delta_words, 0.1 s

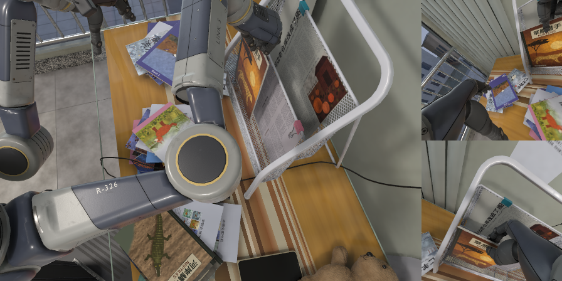R 83 512 472, -6 99 9, 99 5 12, 0, tips 15 44 123, 24 56 125, 6 58 123, -11 43 56, -22 42 51. L -236 483 498, 0 100 0, -52 0 -86, 96, tips 15 12 123, 21 -106 124, 4 -106 125, -13 -107 122, -28 -104 102. Camera 851, -3 91 42, 100 4 0

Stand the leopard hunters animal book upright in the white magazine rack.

R left 1 down 22 tipleft 1t505528485i497486494m499490495r500500500l501500500 L right 0 tipaway 0
